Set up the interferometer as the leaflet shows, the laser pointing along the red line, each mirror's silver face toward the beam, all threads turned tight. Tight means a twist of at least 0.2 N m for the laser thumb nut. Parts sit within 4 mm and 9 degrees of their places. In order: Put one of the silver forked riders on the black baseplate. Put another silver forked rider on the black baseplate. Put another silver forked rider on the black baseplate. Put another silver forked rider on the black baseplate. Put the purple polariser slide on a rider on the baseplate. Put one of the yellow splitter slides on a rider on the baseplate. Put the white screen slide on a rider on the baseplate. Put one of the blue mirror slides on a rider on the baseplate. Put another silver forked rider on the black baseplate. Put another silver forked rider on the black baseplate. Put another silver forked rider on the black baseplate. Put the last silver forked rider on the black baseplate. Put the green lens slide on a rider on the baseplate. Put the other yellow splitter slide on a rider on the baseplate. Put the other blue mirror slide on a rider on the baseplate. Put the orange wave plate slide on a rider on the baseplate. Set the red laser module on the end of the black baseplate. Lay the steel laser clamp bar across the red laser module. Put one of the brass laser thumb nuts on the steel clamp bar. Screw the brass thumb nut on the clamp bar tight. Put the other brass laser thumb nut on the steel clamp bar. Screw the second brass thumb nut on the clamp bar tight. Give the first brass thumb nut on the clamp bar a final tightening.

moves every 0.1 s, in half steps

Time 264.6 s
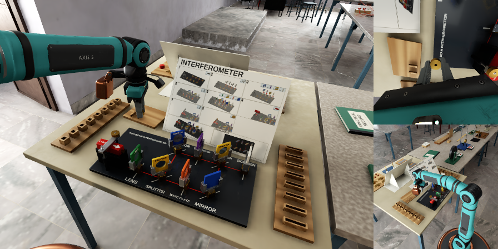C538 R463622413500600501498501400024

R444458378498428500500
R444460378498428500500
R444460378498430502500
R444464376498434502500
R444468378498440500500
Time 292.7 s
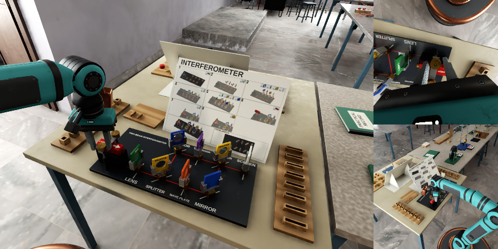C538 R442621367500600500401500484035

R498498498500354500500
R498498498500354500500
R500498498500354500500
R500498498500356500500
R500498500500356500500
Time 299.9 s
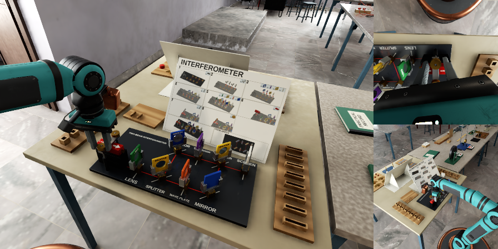C538 R442621367500600500400500504035

R498498498500356500500
R500498498500356500500
R500498498500354500500
R500498498500354500500
R498498500500354500500
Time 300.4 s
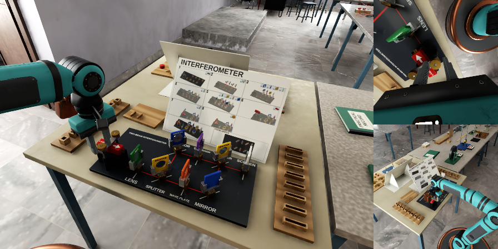C538 R442621367501600500446501416035

R498498500500356500500
R498498500498356500500
R498498498498356500500
R498498498498354500500
R498498498500362500500
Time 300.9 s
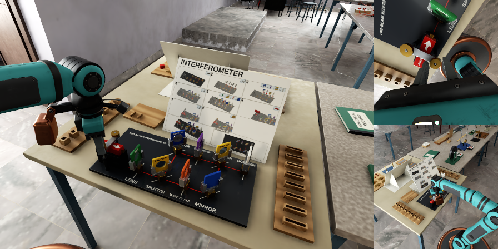C538 R442621367500600500544500410035

R500498500500400500500
hold
hold
R498498498
hold
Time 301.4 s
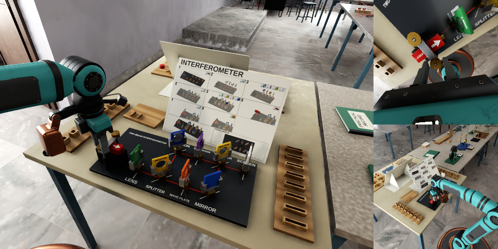C538 R442621367500600500571500430035

R498498498500500500500
hold
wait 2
R498498498500516500465
R498498498500536500500
R498498498500574500500
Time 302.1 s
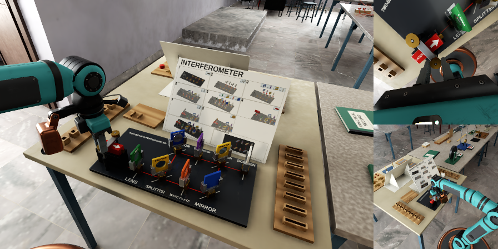C538 R442621367500600500563500422026

R498498498500608500500
R498498498500632500500
R498498498500642500500
R500498498500646500500
R500498498500646500500
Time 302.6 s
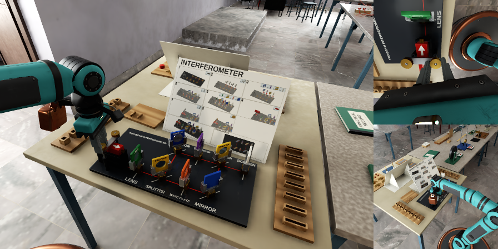C538 R442621367500600500476500403026

R499498496500646500500
R499498496500646500500
R499498496500646500500
R499498496502646502500
R499498496502646500500
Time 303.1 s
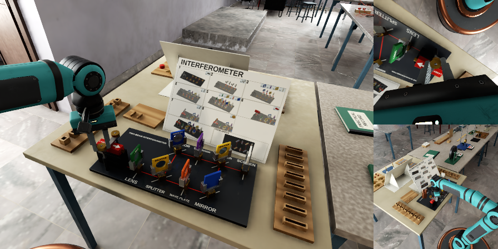C538 R442622367500600500404500471026

R499498496502646500500
R499498496500646502500
R497498495500646502500
R497498495500646502500
R497498495500648502500
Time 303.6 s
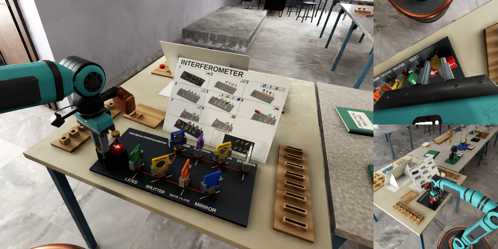C538 R443622367500600501426500567026

R497498495500648502500
R497498495500646502500
R497498495500646502500
R497498495500646502500
R496498497500646502500
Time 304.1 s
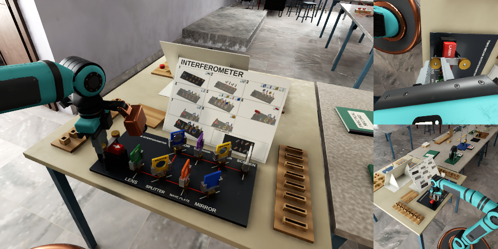C538 R443622367500600500521500598026

R496498497500646502500
R496498497500646502500
R496498497500646502500
R496500497500646502500
R496500497500646502500
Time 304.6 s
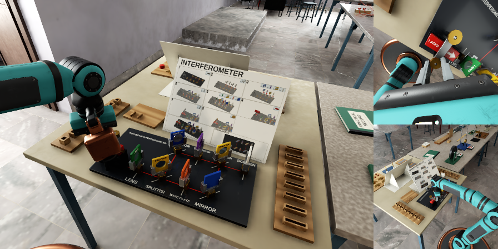C538 R442622367501600500595499533026

R496498497500646502500
R498498498502638502500
R498498498502600502500
R498498498502556502500
hold
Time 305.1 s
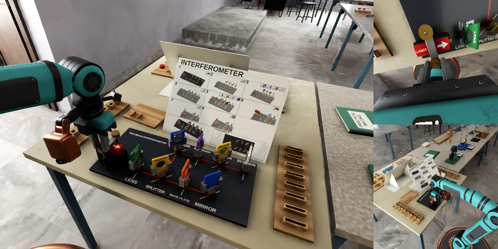C538 R442622367500600500592500460026

hold
hold
hold
R498498498500484500510
R498498498500464500509
R498498500500426500500
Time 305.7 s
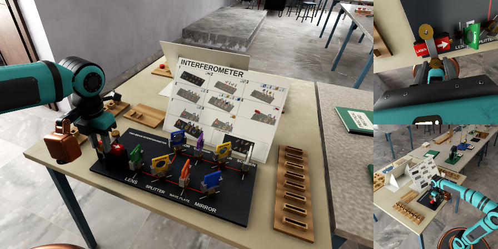C538 R442622367500600500594500465035

R498498500500394500500
R498498500500370500500
R498498498500360500500
R498498498500356498500
R500498498500356498500
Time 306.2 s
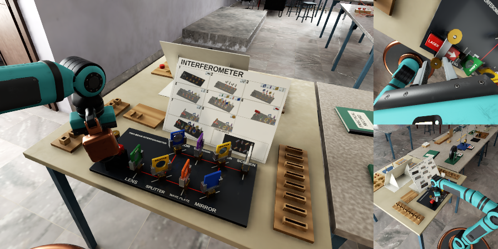C538 R442622367499600500588500548035

R500498498500356498500
R498498498500356498500
R498498500500356498500
R498498500500356498500
R498498500500356498500
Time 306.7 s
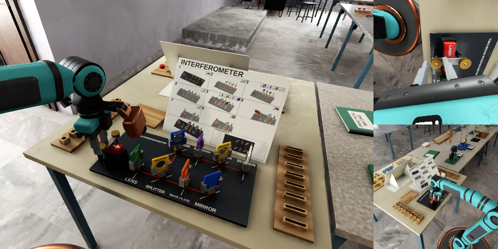C538 R442622367500600500504500600035

R498500498500356500500
R498498498500356500500
R498498498500356500500
R500498498500356500500
R500498498500356500500
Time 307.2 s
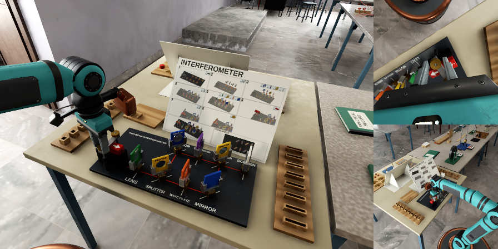C538 R442622367500600500417500555035

R500498498500356500500
R498498500502356500500
R498498500502358500500
R498498498500358500500
R500498498500356500500
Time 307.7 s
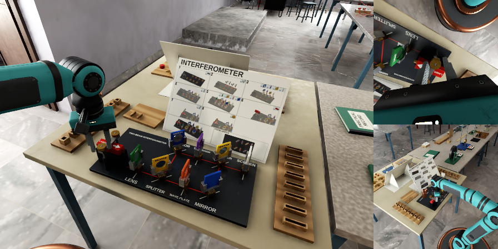C538 R442622367500600500409500458035

R500498498500364500500
R500498500500402500500
R498498500500446500500
hold
hold
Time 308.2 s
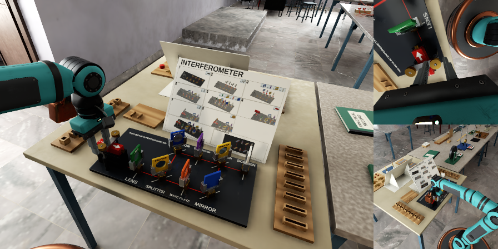C538 R442622367500600500453500412035

hold
hold
R500498498500500500465
hold
hold
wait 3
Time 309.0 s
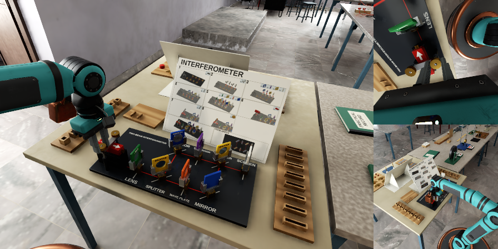C538 R442622367500600500453500412026

R498498498500516500500
R499498496500536500500
R499498496500570500500
R499498496500600500500
R499498496500620500500
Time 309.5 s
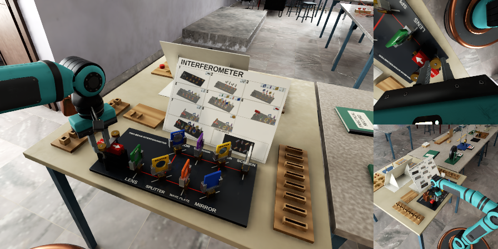C538 R442622367500600500422500437026

R499498496500630500500
R499498496500632502500
R499498496500632502500
R499498496500632502500
R499498496500632500500
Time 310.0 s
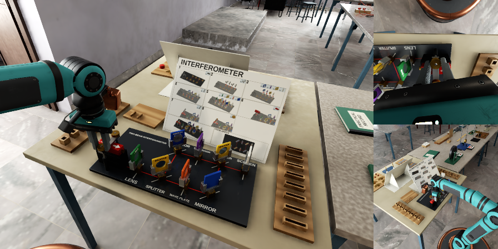C538 R442622367500600500403500524026

R499498496500632500500
R499498496500632500500
R497498495500632500500
R497498495500626502500
R496498497500592502500
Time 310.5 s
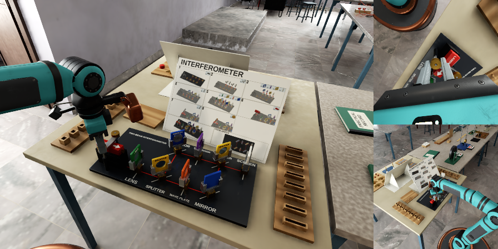C538 R442622367500600501460499591026

R498498498
hold
hold
hold
hold
R500498498500516498500
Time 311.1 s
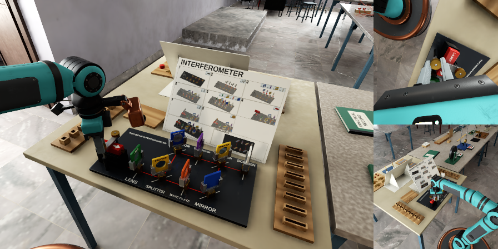C538 R442622367500600500473500596024

R500498498500536500500
R500498498500566500500
R500498498500592500500
R500498498500610500500
R501498496500618500500
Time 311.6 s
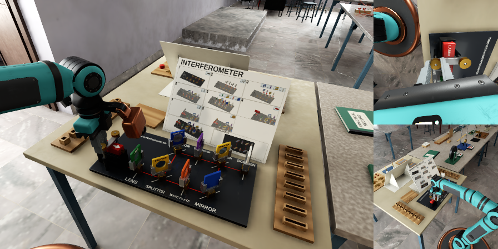C538 R442622367500600501525499597024

R501498496500620500500
R499498496500620500500
R499498496498622502500
R498498498500616502500
R498498498500584502500
